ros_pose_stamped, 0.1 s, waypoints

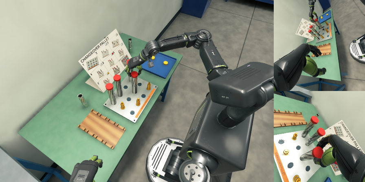R 530 -185 228, 0 0 -100, 83 55 0, 38, tips 15 19 124, 24 72 125, 5 73 125, -10 43 56, -22 42 51. L 353 388 336, 0 0 -100, -42 91 -1, 52, tips 15 -14 124, 24 -80 125, 6 -80 125, -10 -40 66, -22 -39 59. Base. Camera 194 352 977, 28 -48 -83, -86 -50 0
right_pose: {position: {x: 0.5299, y: -0.1847, z: 0.2278}, orientation: {x: 0.473, y: 0.881, z: -0.001, w: 0.000}}
right_gripper: {position: 0.0385}
right_thumb: {thumb_x: 0.0145, thumb_y: 0.0193, thumb_z: 0.1243}
right_index: {index_x: 0.0239, index_y: 0.0725, index_z: 0.1251}
right_middle: {middle_x: 0.0055, middle_y: 0.0730, middle_z: 0.1248}
right_ring: {ring_x: -0.0101, ring_y: 0.0430, ring_z: 0.0558}
right_little: {little_x: -0.0220, little_y: 0.0415, little_z: 0.0508}
left_pose: {position: {x: 0.3527, y: 0.3876, z: 0.3361}, orientation: {x: -0.215, y: 0.977, z: -0.003, w: 0.001}}
left_gripper: {position: 0.0516}
left_thumb: {thumb_x: 0.0150, thumb_y: -0.0135, thumb_z: 0.1245}
left_index: {index_x: 0.0236, index_y: -0.0799, index_z: 0.1252}
left_middle: {middle_x: 0.0061, middle_y: -0.0803, middle_z: 0.1250}
left_ring: {ring_x: -0.0096, ring_y: -0.0404, ring_z: 0.0663}
left_little: {little_x: -0.0216, little_y: -0.0393, little_z: 0.0595}
base: {forward: 0.0000, left: 0.0000, turn_left: 0.000}

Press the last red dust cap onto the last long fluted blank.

right_pose: {position: {x: 0.5296, y: -0.1844, z: 0.2199}, orientation: {x: 0.473, y: 0.881, z: -0.002, w: 0.000}}
right_gripper: {position: 0.0242}
right_thumb: {thumb_x: 0.0165, thumb_y: 0.0493, thumb_z: 0.1162}
right_index: {index_x: 0.0220, index_y: 0.0568, index_z: 0.1211}
right_middle: {middle_x: 0.0054, middle_y: 0.0581, middle_z: 0.1200}
right_ring: {ring_x: -0.0102, ring_y: 0.0433, ring_z: 0.0557}
right_little: {little_x: -0.0211, little_y: 0.0407, little_z: 0.0523}
left_pose: {position: {x: 0.3529, y: 0.3881, z: 0.3359}, orientation: {x: -0.215, y: 0.977, z: -0.001, w: 0.002}}
left_gripper: {position: 0.0520}
left_thumb: {thumb_x: 0.0151, thumb_y: -0.0132, thumb_z: 0.1237}
left_index: {index_x: 0.0233, index_y: -0.0800, index_z: 0.1247}
left_middle: {middle_x: 0.0067, middle_y: -0.0806, middle_z: 0.1256}
left_ring: {ring_x: -0.0096, ring_y: -0.0404, ring_z: 0.0664}
left_little: {little_x: -0.0215, little_y: -0.0393, little_z: 0.0595}
base: {forward: 0.0002, left: 0.0003, turn_left: -0.001}
